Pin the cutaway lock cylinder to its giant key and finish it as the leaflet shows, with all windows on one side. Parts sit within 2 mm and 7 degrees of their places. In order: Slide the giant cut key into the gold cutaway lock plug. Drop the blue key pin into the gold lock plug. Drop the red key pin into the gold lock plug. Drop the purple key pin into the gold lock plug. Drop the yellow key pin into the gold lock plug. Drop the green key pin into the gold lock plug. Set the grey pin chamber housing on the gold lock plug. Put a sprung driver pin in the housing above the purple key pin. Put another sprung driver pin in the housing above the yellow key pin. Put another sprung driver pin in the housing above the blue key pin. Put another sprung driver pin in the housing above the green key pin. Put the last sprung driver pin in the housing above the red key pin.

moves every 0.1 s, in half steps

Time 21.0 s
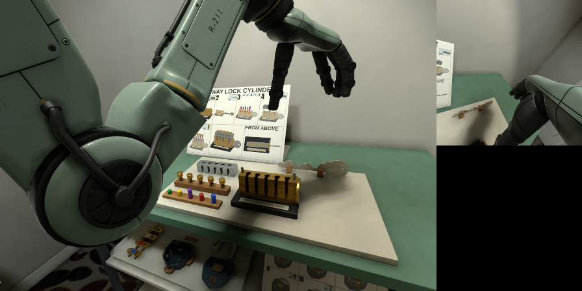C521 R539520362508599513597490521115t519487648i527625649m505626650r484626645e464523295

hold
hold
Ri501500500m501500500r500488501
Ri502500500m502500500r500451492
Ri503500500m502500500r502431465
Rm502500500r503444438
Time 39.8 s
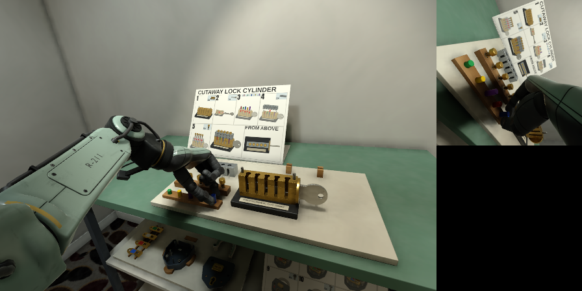C521 R484578363550585484542493591004t520539649i521572650m508552590r487549580e449524257

R500500500t499504500i500495500
Rt500504500i501495500
Rt500501499i500498499
Rt501505498i501495498m500500499r500500498
Rt501509497i501492497m500499496r500500496
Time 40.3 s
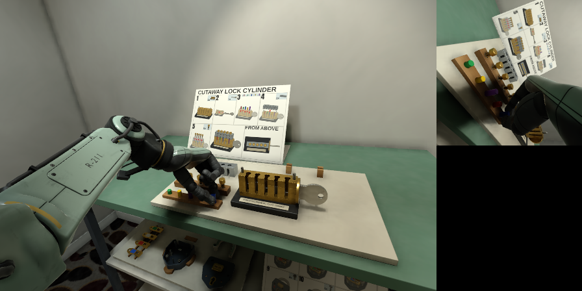C521 R484578363550585484542493591000t520541648i522568650m508552589r487549579e449524257

Rt501510497i501491497
Rm500500496r500500496
R500498500m500500496r500500497
R500488500m500500496r500500497
R500476500m500500496r500501497
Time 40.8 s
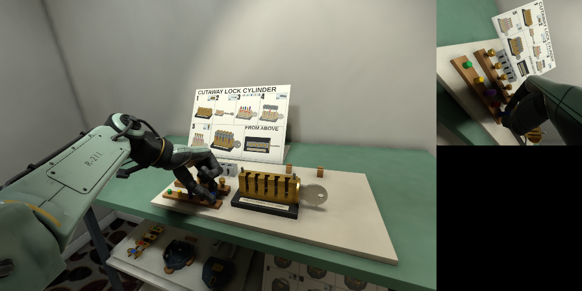C521 R484577363550585484541493591000t519542648i522568650m508552583r487549574e449524257

R502456498
R505436497m500500496r500501497
R513418495
R526410493m500501497r500501497
R548426494
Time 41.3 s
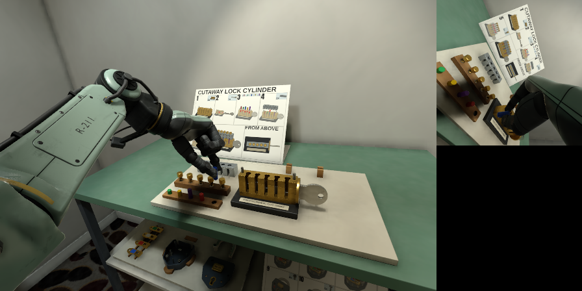C521 R488556362549586485541493591000t519542648i522568650m508553577r486551569e448524257

R568450498
R584474501
R591490502
R591500504
R583504503
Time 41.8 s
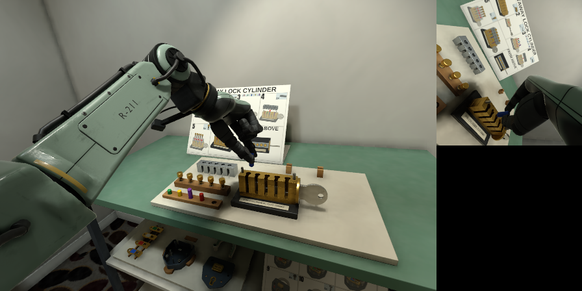C521 R512551362549586484542493591000t519542648i522568650m508553577r487551568e444525265

R561516502
R534530503
R514530501
R502520500
R498510500
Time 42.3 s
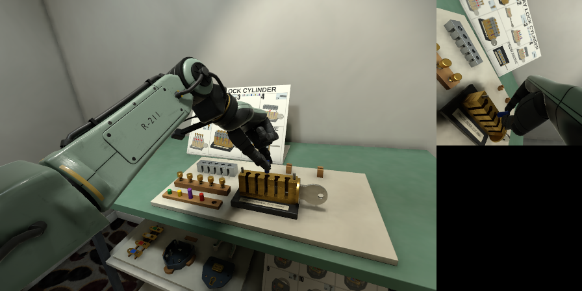C521 R519557363549585484542493591000t519542648i522568650m508553577r487551568e443526268

hold
hold
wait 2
R500502500t502508498m500501499r500501499
R500506500
R500508500
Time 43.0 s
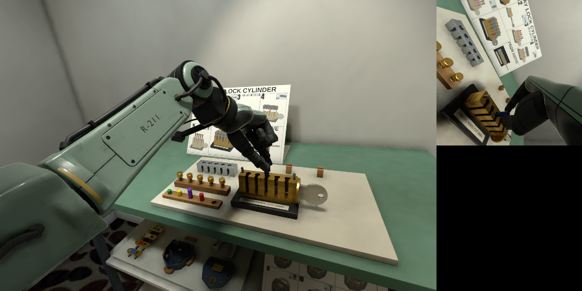C521 R519558363550585484542493591000t520542648i522568650m508554576r486552567e443526267

R500508500
R500508500
R500508500
R500510500
R500510500
